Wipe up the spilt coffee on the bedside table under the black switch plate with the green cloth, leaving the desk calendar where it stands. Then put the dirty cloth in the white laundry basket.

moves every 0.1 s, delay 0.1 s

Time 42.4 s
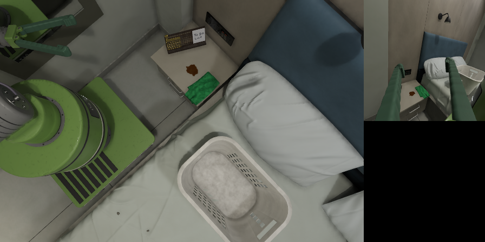C583 R396702358600507506508469405140e319600346

hold
R500502500
R500506500e500506500
R500508500e500508500
R500505500e500505499
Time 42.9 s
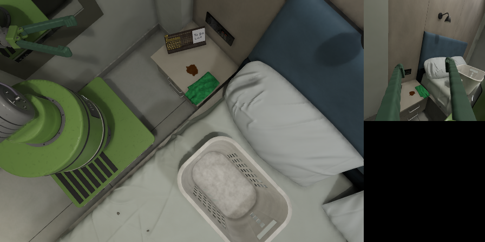C583 R396704358600507506508469405140e319602346

hold
hold
hold
hold
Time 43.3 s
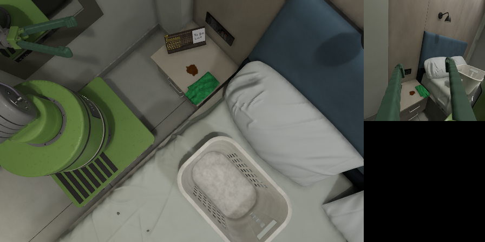C583 R396704358600507506508469405140e319602346

R510509501500501503500
R520518503500501507500
R528525504500502509500
R532529504500502510496
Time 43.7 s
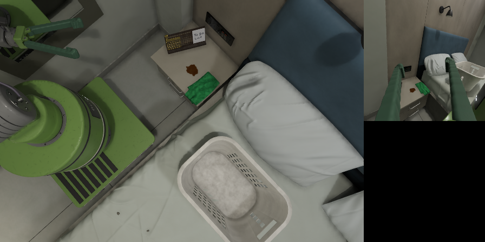C583 R404711359599515504509469405140e325602351

R536533504500501511500
R538535503501501512490
R538535503502502512500
R538536503503502512484
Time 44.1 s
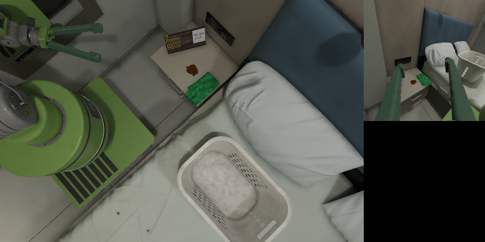C583 R420726360595531501510472404132e341605361

R538536502503501511500
R538536502503501510490
R538536503503502509500
R538536503504502508485
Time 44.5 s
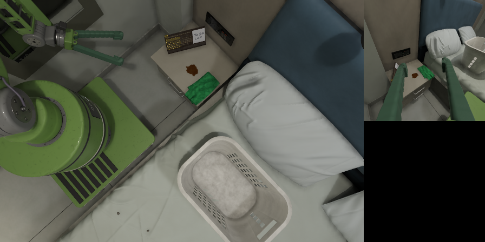C583 R438743361590544499510478403113e362610369

R538535503505502507500
R537536502504503507485
R538536503504503506500
R538536503505502505486
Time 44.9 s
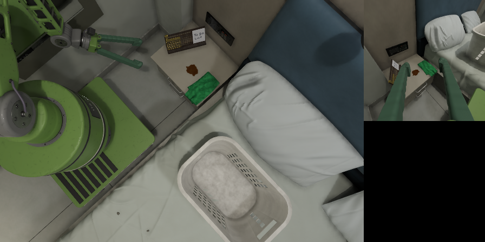C583 R455759362585552497506484401094e385619374

R537536503505502505500
R537536503504503504487
R538536502504503503500
R538536502505502503490
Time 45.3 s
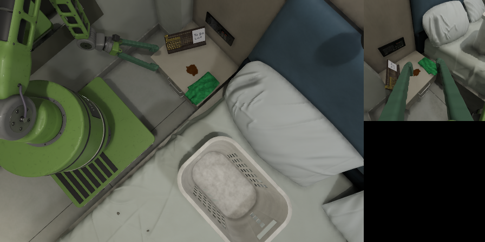C583 R471775362582557495501490400077e405631373

R538535501505501503500
R538535500504501503494
R538536499504500503500
R537536498503500503500
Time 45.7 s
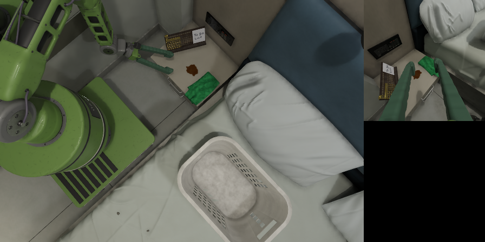C583 R488791362579561496498496400067e424644367

R537536496503499503500
R537535495503497504500
R537536493502496504500
R537536492502495504500
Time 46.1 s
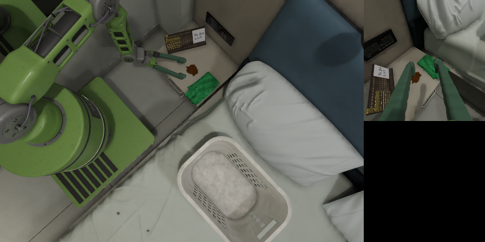C583 R505807359576565499500499400067e440657357

R536536490501493505500
R535535487500492506500
R534536486500491507500
R532537486500491507500
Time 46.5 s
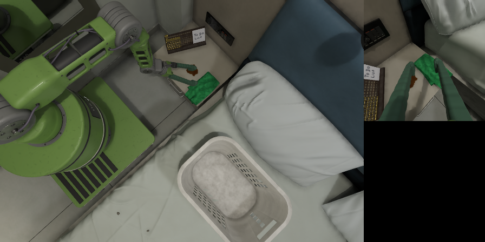C583 R520823354570571506510499401067e455668341

R530538485500491507500
R526538485500491506500
R521536488500492505500
R515532493500494504500
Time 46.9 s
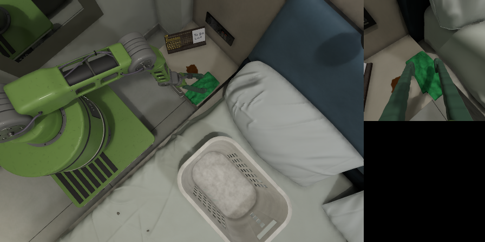C583 R532840347562577513522499402067e463682325

R510525497500496503500
R506518499
R503510501
hold
